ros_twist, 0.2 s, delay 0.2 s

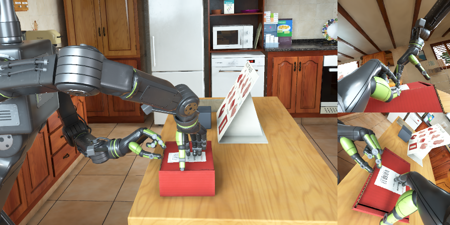R 519 -116 95, -1 -4 -100, 25 97 -4, 96, tips 15 -12 123, 22 106 124, 2 109 125, -13 107 122, -28 104 102. L 441 -53 101, 82 -46 -35, -46 -16 -87, 8, tips 16 -30 125, 15 -62 126, 7 -43 74, -10 -40 66, -22 -39 60. Base. Camera 477 -1135 518, 0 96 -27, 100 -1 -4

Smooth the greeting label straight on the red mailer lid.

right_twist: {linear: {x: 0.002, y: 0.001, z: -0.001}, angular: {x: 0.00, y: 0.00, z: 0.00}}
right_gripper: {position: 0.090}
right_thumb: {thumb_x: 0.000, thumb_y: 0.000, thumb_z: 0.000}
right_index: {index_x: 0.000, index_y: 0.000, index_z: 0.000}
right_middle: {middle_x: 0.006, middle_y: -0.005, middle_z: 0.001}
right_ring: {ring_x: 0.000, ring_y: 0.000, ring_z: 0.000}
right_little: {little_x: 0.000, little_y: 0.000, little_z: 0.000}
left_twist: {linear: {x: -0.038, y: 0.007, z: 0.008}, angular: {x: 0.00, y: 0.00, z: 0.00}}
left_gripper: {position: 0.035}
left_thumb: {thumb_x: -0.005, thumb_y: 0.119, thumb_z: 0.001}
left_index: {index_x: -0.005, index_y: -0.100, index_z: 0.000}
left_middle: {middle_x: 0.000, middle_y: 0.000, middle_z: 0.000}
left_ring: {ring_x: 0.000, ring_y: 0.000, ring_z: 0.000}
left_little: {little_x: 0.000, little_y: 0.000, little_z: 0.000}
cmd_vel: {linear: {x: 0.000, y: 0.000}, angular: {z: 0.00}}
